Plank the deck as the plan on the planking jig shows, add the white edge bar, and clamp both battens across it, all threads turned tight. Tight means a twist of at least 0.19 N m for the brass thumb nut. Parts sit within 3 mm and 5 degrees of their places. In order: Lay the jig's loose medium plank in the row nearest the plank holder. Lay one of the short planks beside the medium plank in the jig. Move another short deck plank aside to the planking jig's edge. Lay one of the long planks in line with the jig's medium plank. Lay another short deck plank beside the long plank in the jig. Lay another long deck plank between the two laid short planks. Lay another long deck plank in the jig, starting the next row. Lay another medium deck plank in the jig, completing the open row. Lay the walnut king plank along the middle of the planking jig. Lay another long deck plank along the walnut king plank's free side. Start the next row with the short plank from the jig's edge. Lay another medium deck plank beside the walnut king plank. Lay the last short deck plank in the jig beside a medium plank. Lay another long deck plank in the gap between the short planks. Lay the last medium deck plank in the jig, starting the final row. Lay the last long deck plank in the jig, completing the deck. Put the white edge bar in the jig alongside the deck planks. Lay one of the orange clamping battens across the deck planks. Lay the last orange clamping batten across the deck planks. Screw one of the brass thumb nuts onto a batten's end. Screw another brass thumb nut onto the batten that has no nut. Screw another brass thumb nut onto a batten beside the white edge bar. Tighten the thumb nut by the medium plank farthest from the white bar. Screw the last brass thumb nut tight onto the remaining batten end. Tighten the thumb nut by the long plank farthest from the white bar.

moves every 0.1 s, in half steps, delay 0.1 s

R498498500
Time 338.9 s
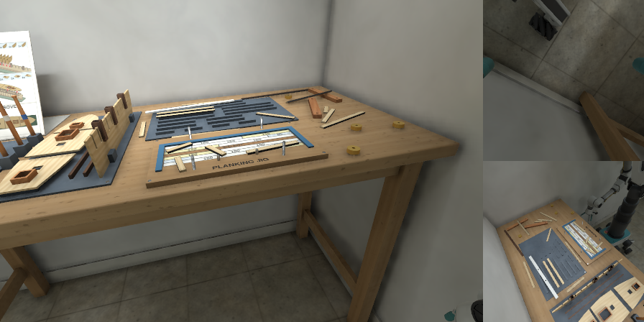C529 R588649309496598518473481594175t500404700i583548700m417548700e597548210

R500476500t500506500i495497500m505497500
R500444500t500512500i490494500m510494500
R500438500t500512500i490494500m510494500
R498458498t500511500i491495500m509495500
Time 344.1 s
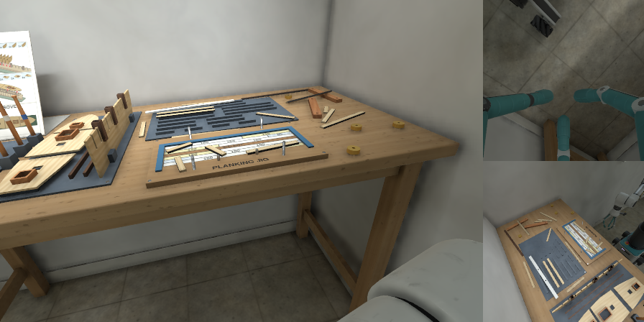C529 R527611285494598518461481590029t500479700i518511700m482511700e554520186

R500448498e506448501
R498448498e508448501
R498448498e508448501
R498448500e508448503
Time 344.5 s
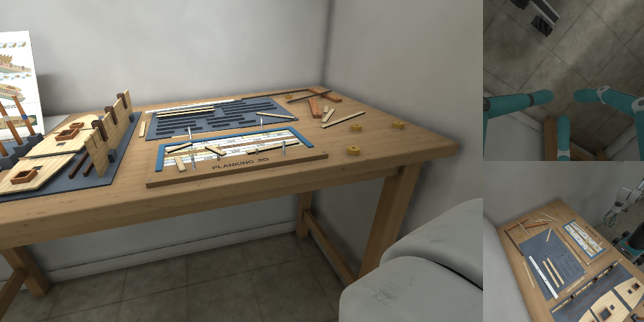C529 R527602284494598518461481590029t500479700i518511700m482511700e554511186

R498448500e508448503
R498452500e508448503
R498458500e505450505
R500470500e505460505
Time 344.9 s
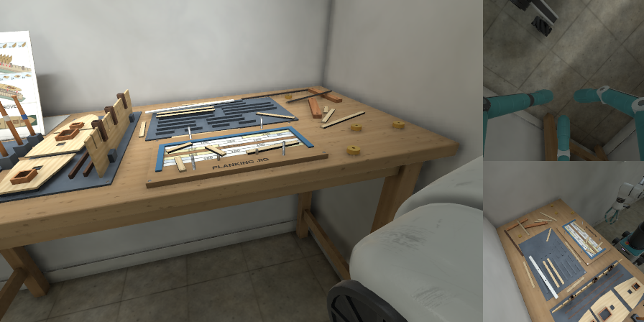C529 R527594284494598518461481590029t500479700i518511700m482511700e555502186

Re508476503
hold
R498496500
hold
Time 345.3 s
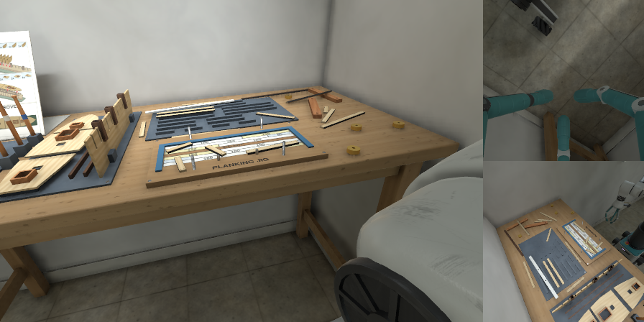C529 R527592284494598518461481590029t500479700i518511700m482511700e556499187

hold
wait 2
R497496504
R496496514504498499500
R494492529510494497500e516500514
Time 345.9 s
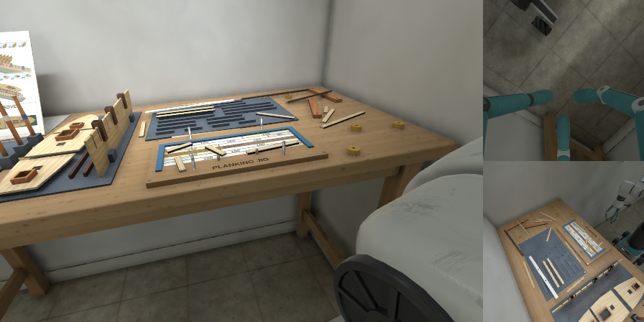C529 R527592285494598518460481590029t500479700i518511700m482511700e556499187

R494490546517490494500e529500522
R489484563523486493500e538500533
R483478578529482492500e545500542
R475472592535478493500e552498549
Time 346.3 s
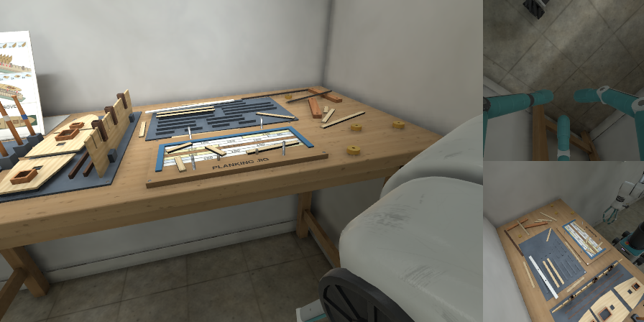C529 R525589296496595530453472583029t500479700i518511700m482511700e561499193

R466464600541472494500e561496559
R456458603545464494500e568492566
R446452600547456494500e575486575
R435448590547448496500e580476582
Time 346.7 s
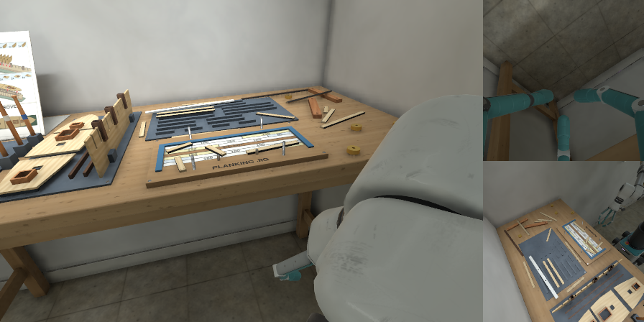C529 R518582316491585553436455562029t500479700i518511700m482511700e571498204

R429446573547440494500e585468586
R428448555547430492500e589458591
R433452535546418486500e592446595
R438454514545404480500e591434599
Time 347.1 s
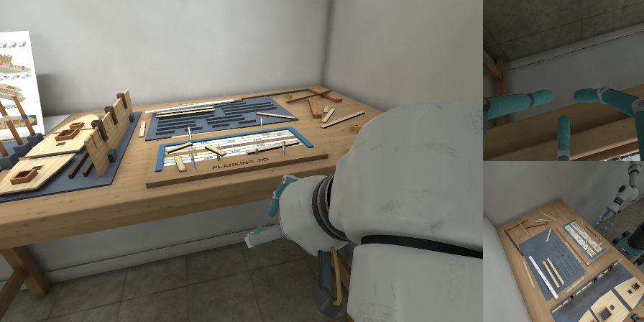C529 R504572328471568567417447518029t500479700i518511700m482511700e586492220

R440452494546392474500e591424603
R437442473548382472500e583416604
R426426450545378478500e569414602
R410408421538378487500
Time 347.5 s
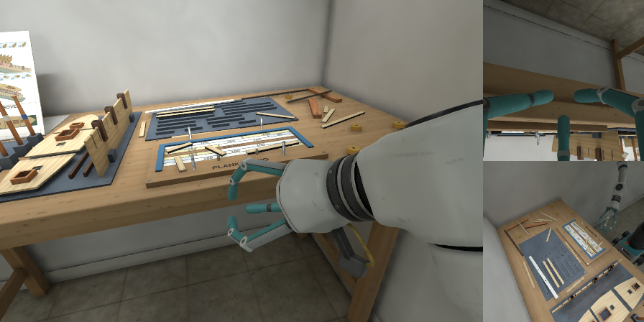C529 R491561324438557554422465448029t500479700i518511700m482511700e600478239

R396396391525384493500e535430587
R395388365512390498500e519442581
R414396347503400492500e510450576
R447414343496408483500e503456567
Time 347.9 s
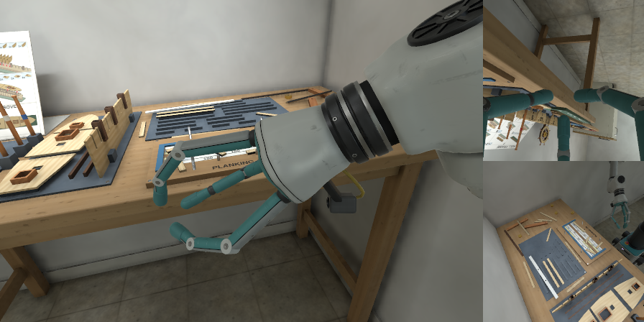C529 R473543300418556511471476407029t500479700i518511700m482511700e604467255

R484438352496418473500
R522460372497430461500
R554480400503442452500
R580494432508452445500
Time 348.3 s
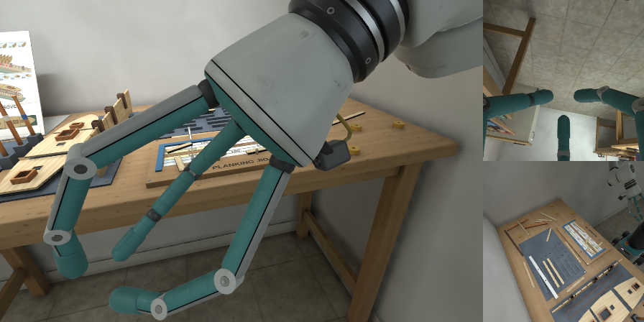C529 R476537275434572478508477403029t500479700i518511700m482511700e604459265

R594500464514464443500e500454542
R602502492518474442500e503452539
R601498512522482444500e503454535
R595494527525488449500e502460529
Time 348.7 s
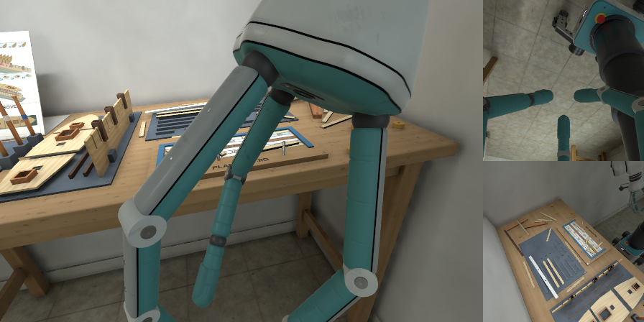C529 R496539272466591477518482403029t500479700i518511700m482511700e605451272

R588488536527494453500e503464523
R577484541526500459500e504466519
R563482539525502467500e504470513
R550484535522502475500e503476508
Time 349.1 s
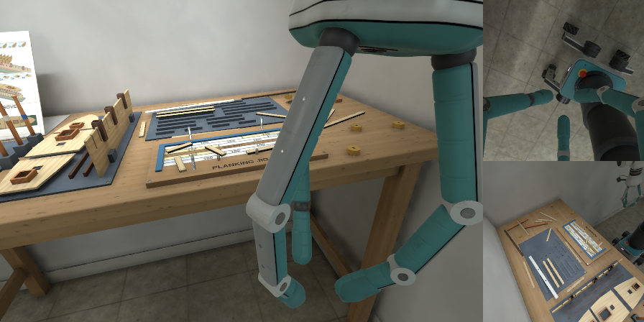C529 R513538280491599492516493401029t500479700i518511700m482511700e605445276

R537486527517502480500e503482506
R524488517510502487500
R511492508505502493500
hold
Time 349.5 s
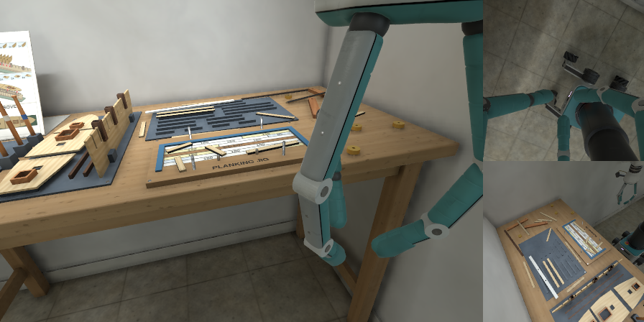C529 R519536285499600499514500401029t500479700i518511700m482511700e605443277

hold
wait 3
R497498495
R497498494
hold
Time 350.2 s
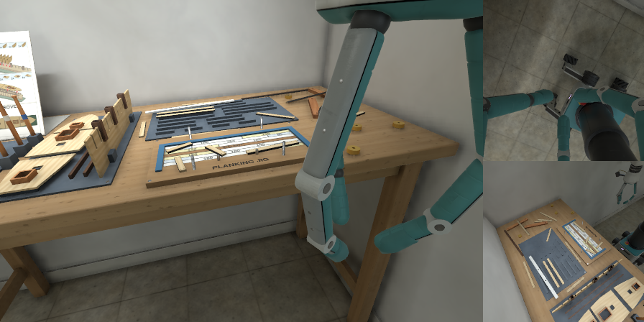C529 R519536285500600500514500401029t500479700i518511700m482511700e604443278

hold
R498498498
hold
hold
B503500500
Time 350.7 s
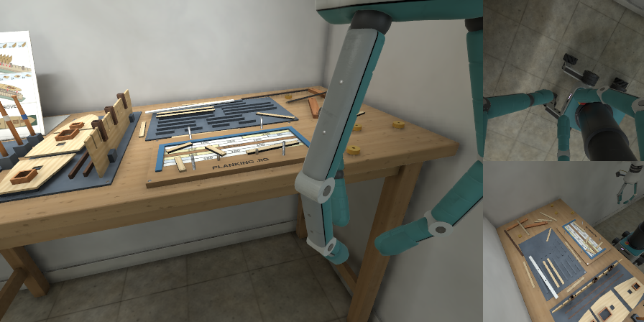C529 R519536284500600500514500401029t500479700i518511700m482511700e604444278

B511500502
B521499503
B532498504
B541498505
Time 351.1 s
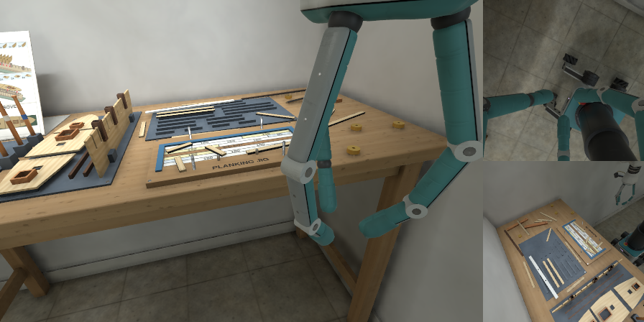C529 R516536293500600500515500401029t500479700i518511700m482511700e602444287

B548498507
B555498508
B561498508
B564498508
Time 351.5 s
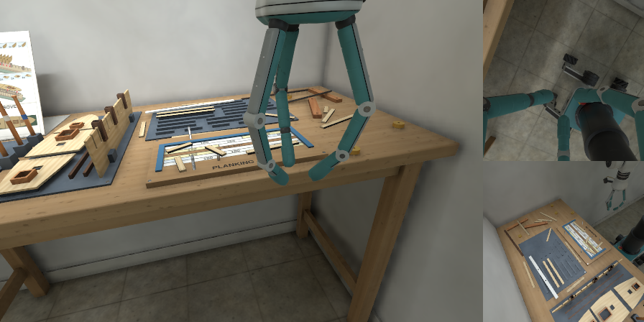C529 R510536317500600500517500401029t500479700i518511700m482511700e596444313

B566498509
B568498510
B567498509
B564498509
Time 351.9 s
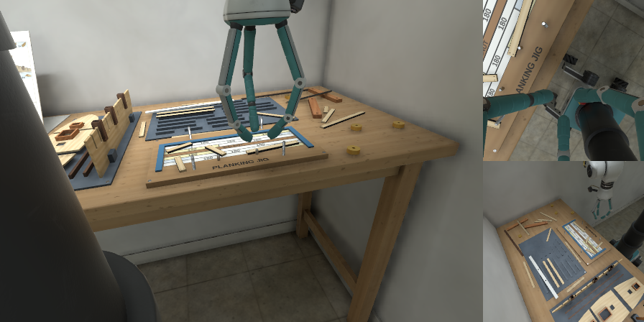C529 R501536346500600500520500402029t500479700i518511700m482511700e587444345

B560498509
B555498508
B549498506
B541499505
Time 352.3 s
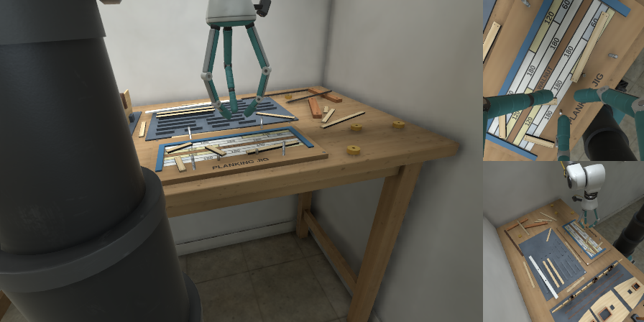C529 R493536371500600500522500403029t500479700i518511700m482511700e579444371

B532499505
B522499503
B512499502
hold
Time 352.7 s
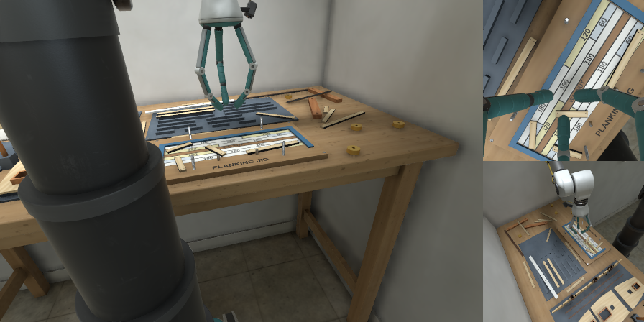C529 R489536381500600500523500403029t500479700i518511700m482511700e575444382

hold
hold
hold
hold
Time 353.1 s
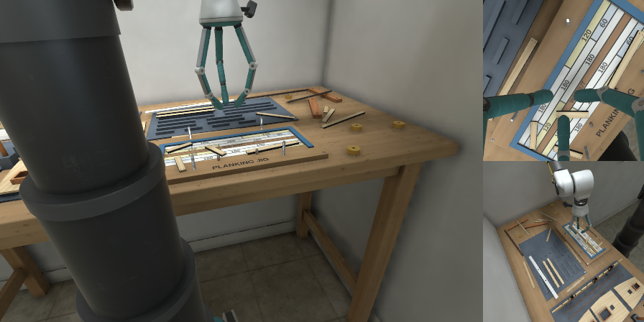C529 R489536381500600500523500403029t500479700i518511700m482511700e575444382

R505484495
R518470486
R548472474500496500500
R576486460500494500500
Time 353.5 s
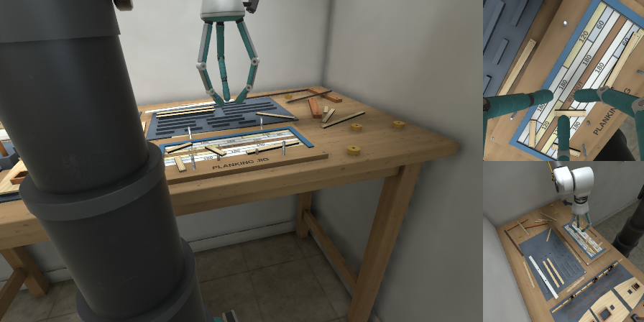C529 R492533380500600500524500403029t500479700i518511700m482511700e579440380

R598514447500492500500
R603538443500490500500
R587562451500490500500
R565572464500490498500
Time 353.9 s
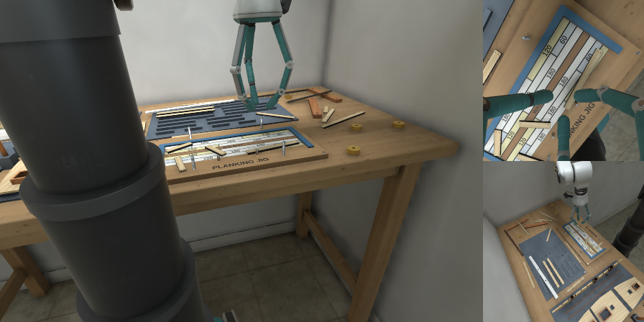C529 R510538371500600500529500404029t500479700i518511700m482511700e591430367

R541568477
R524554483500496500500
R512532489
hold
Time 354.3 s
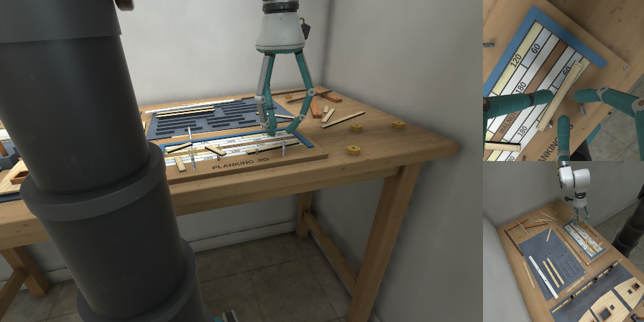C529 R516549368500600500532500405029t500479700i518511700m482511700e592430364

hold
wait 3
R498498500
hold
hold
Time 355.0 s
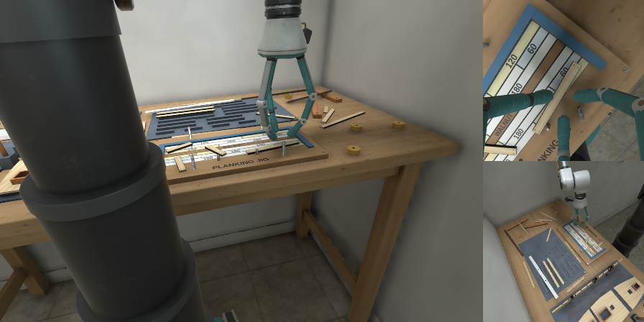C529 R516549368500600500532500405029t500479700i518511700m482511700e592430364

hold
R498506498
R498514498
R498522498
R498524498
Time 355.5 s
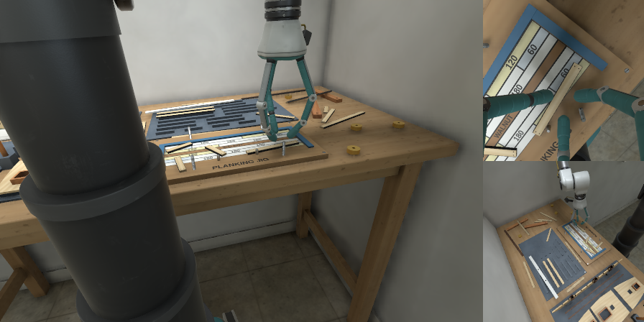C529 R516551368500600500532500405029t500479700i518511700m482511700e591432365

R500522498
R501520496
R499514496
R498508498
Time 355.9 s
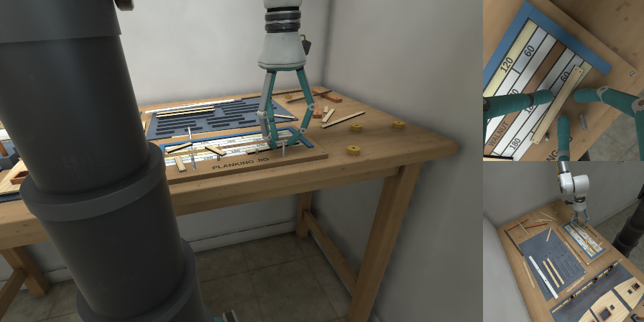C529 R516555368500600500532500405029t500479700i518511700m482511700e590434366

R498504498
hold
hold
Rt500503500i498499500m502498500
R498498498t500505500i496498500m504497500
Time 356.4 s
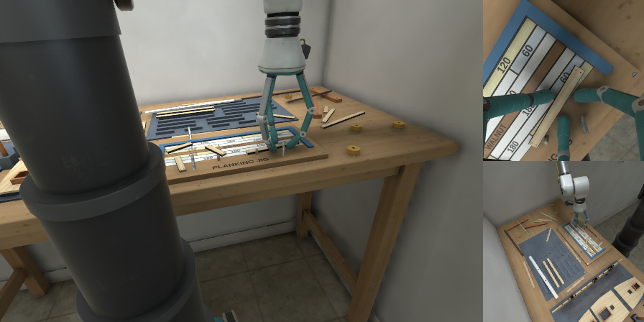C529 R516556368500600500532500405029t500479700i518510699m482510699e590434366

Rt500505500
Rt500505500i496498500m504498500
Rt500505500i496497500m504498500
Rt500501500i496497500m505498500
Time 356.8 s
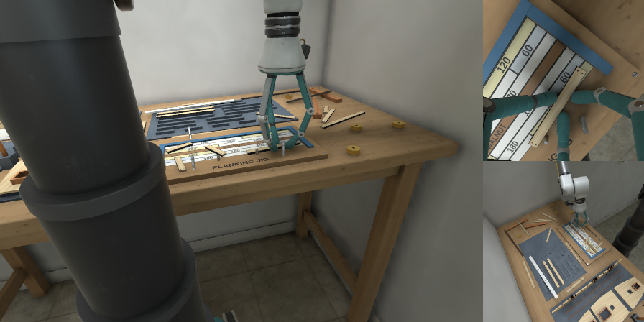C529 R516556368500600500532500405018t500485700i514508700m487508700e590434366

Rt500499500i496497500m505497500
Ri495497500m505496500
Ri495496500m505496500
Ri495496499m505496499
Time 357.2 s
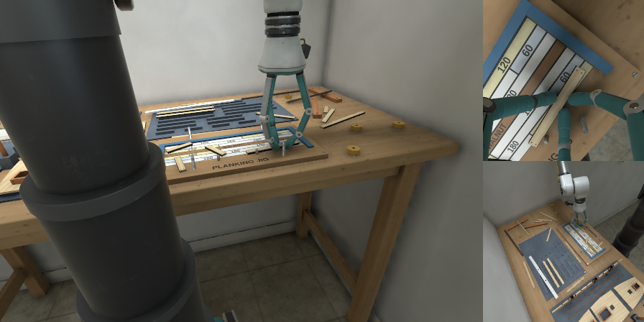C529 R516556368500600500532500405013t500484700i509506700m492506700e590434366

Ri495496499m505496499
Rt500502499i495496499m504496499
Rt500507498i494495497m506495497
Rt500510497i492494496m509494496
R498498498i492494496
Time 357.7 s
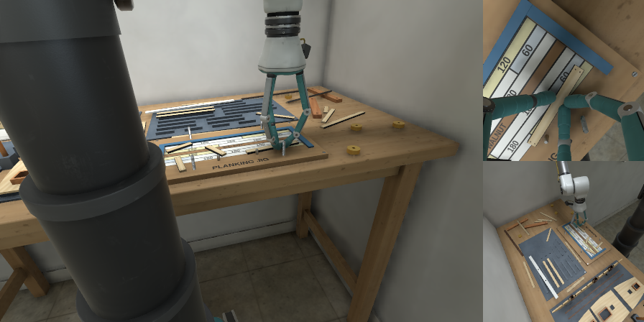C529 R516556368500600500532500405007t500484700i505504699m495504700e590434366

R498484500m508494496
R499470506t500506498i491494496m509494496
R496456528502504500500t500508497i490494495m510494495
R493454552502510500500t500509497i488493495m512493495
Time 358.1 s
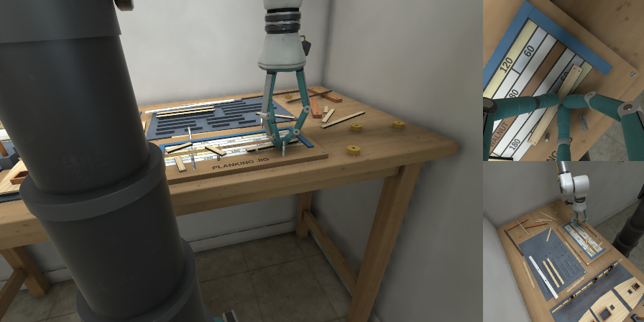C529 R516553369500600500532500405003t500487699i505503699m496503699e591432365

R490466571502514502500t500510497i487492494m513492494
R491484580502516502500t500511496i486492493m514491493
R491502565502512502500t500512496i484491493m516490493
R494512546502508500500t500513496i484490492m516490492
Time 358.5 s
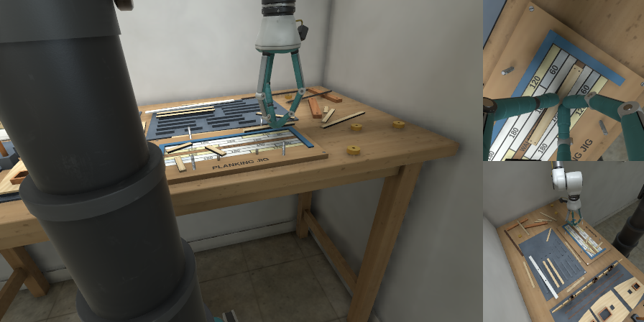C529 R515548382499600501524501403003t500487699i505503699m496503699e590431367

R495512522
R497506508
hold
hold
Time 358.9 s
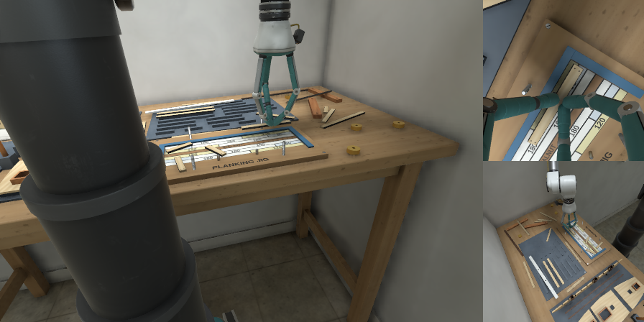C529 R514550386499600502522502402002t500488699i504503699m496503699e589433368

hold
hold
hold
R499498496
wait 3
R499502494510500503500
R499506492518500504500
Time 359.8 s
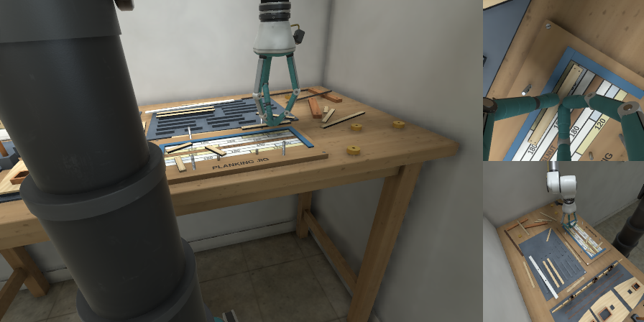C529 R514550386499600502522502403002t500488699i504503699m496503699e590432367

R499512490516500504500
R497518494
R498522498
R498520500e493506507
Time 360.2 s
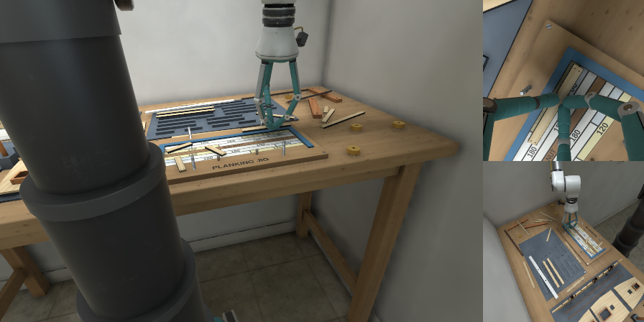C529 R514553386496599510522510403002t500488699i504503699m496503699e590433366

R502514500502500498500
R502506500
R502500502500500498500
R500498502
